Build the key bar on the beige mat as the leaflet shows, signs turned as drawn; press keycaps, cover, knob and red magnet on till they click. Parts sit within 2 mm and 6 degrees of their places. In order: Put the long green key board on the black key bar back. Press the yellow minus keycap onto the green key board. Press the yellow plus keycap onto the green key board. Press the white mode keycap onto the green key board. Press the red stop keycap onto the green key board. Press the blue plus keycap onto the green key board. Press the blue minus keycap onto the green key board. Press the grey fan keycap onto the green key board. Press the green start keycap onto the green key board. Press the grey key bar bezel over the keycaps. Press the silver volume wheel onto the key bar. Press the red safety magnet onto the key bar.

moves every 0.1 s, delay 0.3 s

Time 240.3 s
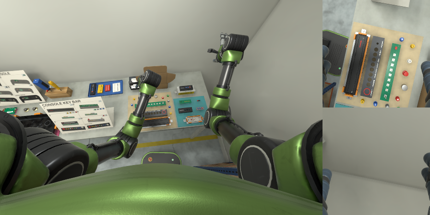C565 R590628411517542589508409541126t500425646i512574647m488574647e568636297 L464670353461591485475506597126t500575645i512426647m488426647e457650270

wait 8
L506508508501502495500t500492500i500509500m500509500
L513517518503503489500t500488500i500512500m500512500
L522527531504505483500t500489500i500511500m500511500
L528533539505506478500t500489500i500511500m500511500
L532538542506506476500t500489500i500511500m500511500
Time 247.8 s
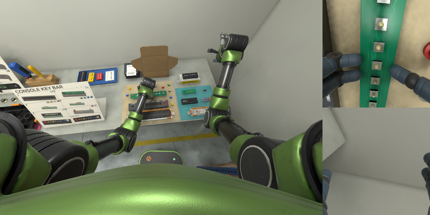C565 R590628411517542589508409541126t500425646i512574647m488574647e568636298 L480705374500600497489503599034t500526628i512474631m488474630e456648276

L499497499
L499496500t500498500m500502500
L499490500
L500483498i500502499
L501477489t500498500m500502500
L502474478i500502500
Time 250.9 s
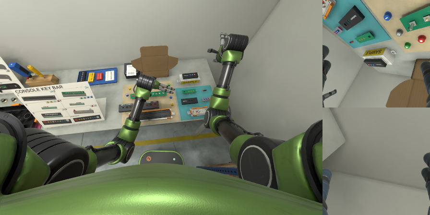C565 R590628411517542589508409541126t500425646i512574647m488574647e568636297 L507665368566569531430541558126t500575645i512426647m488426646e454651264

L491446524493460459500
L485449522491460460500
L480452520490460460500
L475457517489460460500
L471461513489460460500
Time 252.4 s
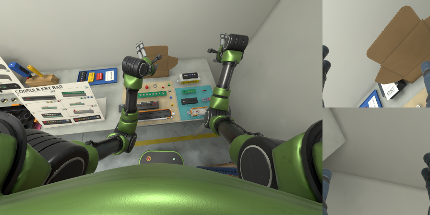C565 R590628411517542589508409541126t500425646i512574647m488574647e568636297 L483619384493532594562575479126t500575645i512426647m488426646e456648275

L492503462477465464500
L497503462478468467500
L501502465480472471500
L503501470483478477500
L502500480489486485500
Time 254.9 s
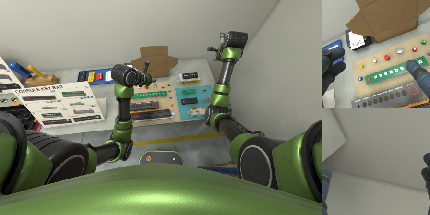C565 R590629414517545588508411544126t500425646i512574647m488574647e569634301 L477634363491564577587542475083t500550646i512450647m488450647e452651265

R501501510497500500500 L502529505507535542500t500497500i500502499m500503499
R501501511497500501500 L501528505504535543500t500499497i500503496m500503496
R502501511497500501500 L501528505501534544500t500497497i500503497m500503497
R502501511496500501500 L501527505500534544500t500498498
R503501512496500500500 L501526505498534544500t500501499i500499499m500499499
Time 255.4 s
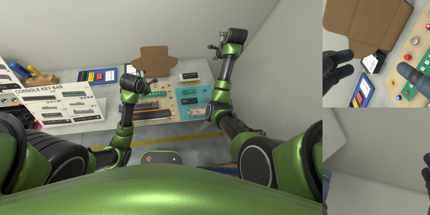C565 R591630418516548586509412547126t500425646i512574647m488574647e569630305 L478646366503549587530583452058t500537638i512462641m488462641e451653258

R502501512496500500500 L501526505496535543500t500499499i500501499m500501499
R502500512496500501500 L501525505493535542500t500500497i500501496m500501496
R502500512496500501500 L501524505491535541500t500500499i500500499m500500499
R502500512496500501500 L501523506490536540500t500498499i500501500m500501500
R502500511496500501500 L501523505488537539500t500500499i500500499m500500499
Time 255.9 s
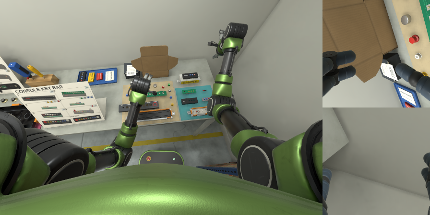C565 R592631423516553584510415552126t500425646i512574647m488574647e570625310 L479657369513555583454577456052t500534634i512465636m488465636e452653258

R502499511496500501500 L501523505486538538500t500498499i500502499m500502499
R501499510496500501500 L501523505485540536500
R501499510496500500500 L501524505484541534500t500501500i500499500m500499500
R501499509496500500500 L500524505483542531500t500499500i500500499m500500499
R501498509495500501500 L500524505482543529500t500498499i500501499m500501499
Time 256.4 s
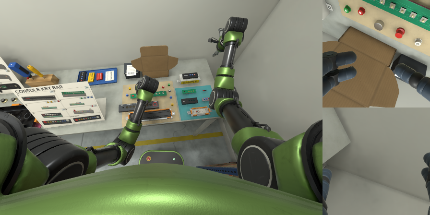C565 R593631429515558580511418557126t500425646i512574647m488574647e571619315 L479667371516574565406531487049t500533632i512467634m488467634e455652263

R501498509495500501500 L500524505482545526500t500498499
R501498508495500501500 L500525504482547523500t500502500i500500499m500500499
R501498508496500501500 L500527504482548519500t500503500
R501496507496500501500 L500527504483549516500i500499499m500499499
R501496506495500501500 L499527503484548512500
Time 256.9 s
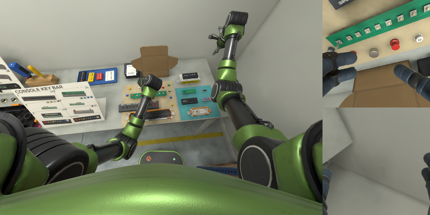C565 R594632433514563576512422562126t500425646i512574647m488574647e572611321 L480678373509593536410493543046t500531631i512468633m488468633e457650269

R501496505495500501500 L499526503485546508500
R500496504496500500500 L499523502488541505500
R500497503496500500500 L499519501490533503500
R499497502 L499512500494522501500
R499497500
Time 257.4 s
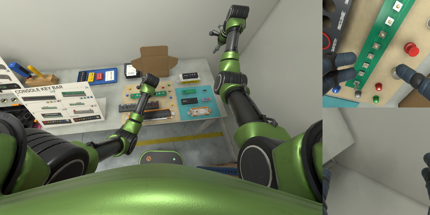C565 R595631436513568572513427567126t500425646i512574647m488574647e573603326 L480690374502600507459494591050t500534631i512467632m488467632e457649273

hold
hold
hold
hold
hold
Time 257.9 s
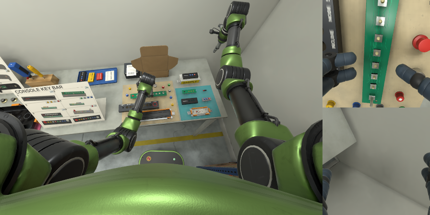C565 R595631437513571570513429569126t500425646i512574647m488574647e574599328 L480695374500600497489503599050t500534631i512467632m488467632e456648276

hold
R498499499
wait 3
L499508499
L499515499
L499521499
L499520499
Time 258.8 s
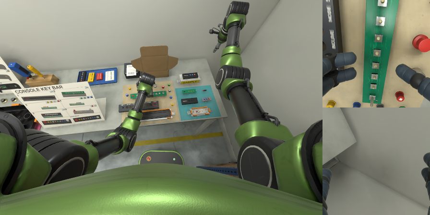C565 R594631438513571570513429569126t500425646i512574647m488574647e573598328 L480695374501600497489503599050t500534631i512467632m488467632e456648276

L500518499
L500514499
L500509499
hold
hold
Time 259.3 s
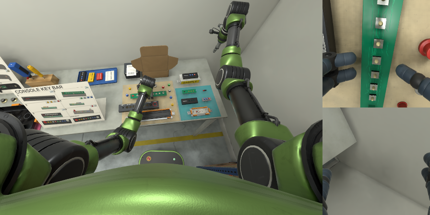C565 R594631438513571570513429569126t500425646i512574647m488574647e573598328 L480703374500600497489503599050t500534631i512467632m488467632e456648275

Lt500496499i500504499m500504499
Lt500495499i500505499m500505499
Li500504499
Lt500494499i500503499m500504499
Lt500494499i500506499m500506499
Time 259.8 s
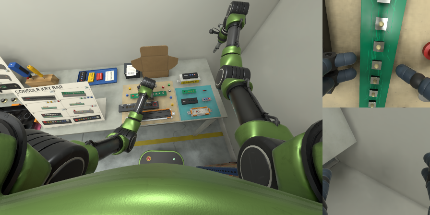C565 R594631438513571570513429569126t500425646i512574647m488574647e573598328 L480705374501600497489503599047t500532630i512469632m488469632e456648275

Lt500495500
Lt500501500i500502500m500501500
Lt500498499i500501499m500501499
Lm500502499
Lt500496499i500502499
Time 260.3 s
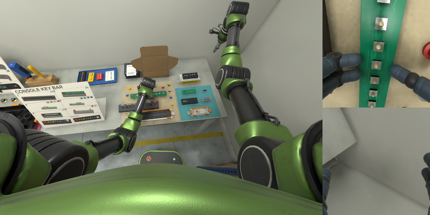C565 R594631438513571570513429569126t500425646i512574647m488574647e573598328 L480704374501600497489503599035t500526629i512474631m488474631e456648275

Lt500497499
hold
Lm500503499
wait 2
L499499499
L499497499
L499491499
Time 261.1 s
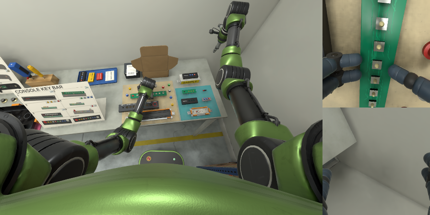C565 R594631438513571570513429569126t500425646i512574647m488574647e573598328 L480704374500600498489503599032t500524628i512474631m488474631e456648275

L500483498
L501476490
L502472480
L503475466
L504479454499500500500
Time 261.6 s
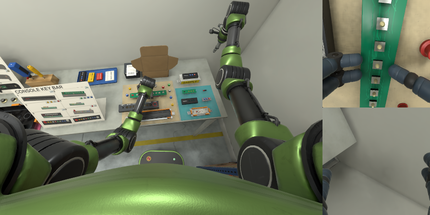C565 R594631438513571570513429569126t500425646i512574647m488574647e573598328 L480701374500600497489503599032t500524629i512475630m488475630e456648275

L505486446
L506491443
L506496441
L506500442
L505503444
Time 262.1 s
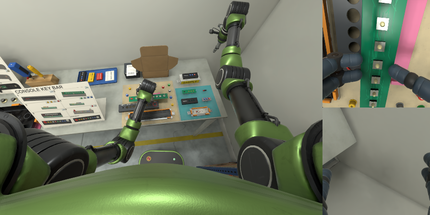C565 R594631438513571570513429569126t500425646i512574647m488574647e573598328 L482692356501600497489503599032t500524629i512475630m488475630e453652261

L505507449500499501500
L504511458
L503514469
L501511481
hold
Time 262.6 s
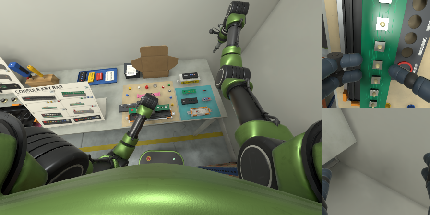C565 R594631438513571570513429569126t500425646i512574647m488574647e573598328 L485694337500600498488502599032t500524629i512475630m488475630e447654247

hold
hold
L500500499
hold
L500502499
L500507500502501499500
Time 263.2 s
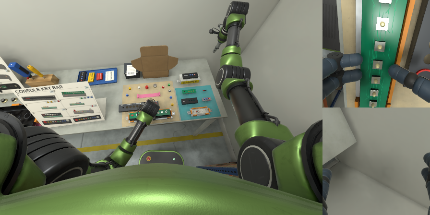C565 R594631438513571570513429569126t500425646i512574647m488574647e573598328 L485697330500600497488503599032t500524629i512475630m488475630e444653240

L500510500503501499500
L500511500
L500509500
L500507499
L500505499
L500505499
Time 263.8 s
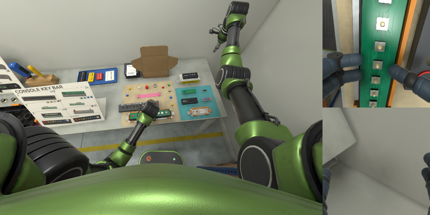C565 R594631438513571570513429569126t500425646i512574647m488574647e573598328 L486700331500600499489501599032t500524629i512475630m488475630e443653239

L499504499
L499504499
L499503499
hold
hold
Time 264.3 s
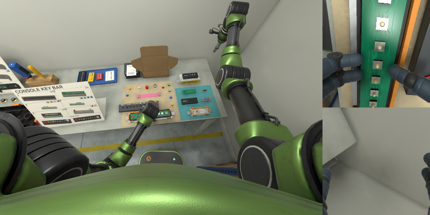C565 R594631438513571570513429569126t500425646i512574647m488574647e573598328 L486703331500600500489500599032t500524629i512475630m488475630e443653239

L499501499i500501500m500501500
L499500499t500499500
L499499499t500501500i500499500m500499500
Lt500502500i500498500m500498500
L500498499t500504500i500496500m500496500
L500497499t500505500i500495500m500495500
L500491499t500507502i500495501m500495501
L500485499
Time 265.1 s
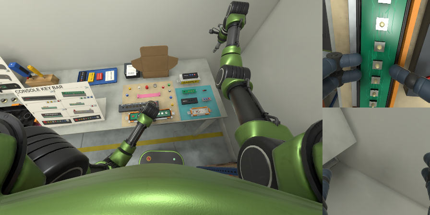C565 R594631438513571570513429569126t500425646i512574647m488574647e573598328 L486703331500600500489500599035t500525628i512473630m488474630e443653239

L499478499
L499475499m500499500
L499481499t500501500
hold
hold
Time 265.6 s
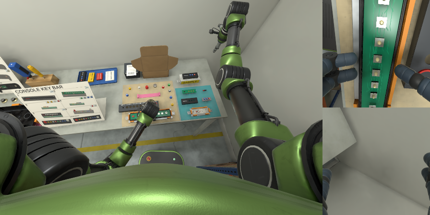C565 R594631438513571570513429569126t500425646i512574647m488574647e573598328 L486698331501600500489500599047t500533630i512468631m488468631e443653239

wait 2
L500499499i500499500
Lt500506505i500494505m500495505
Lt500519513i500482513m500482513
Lt500532515i500468515m500468515
Lt500531510i500466509m500466509
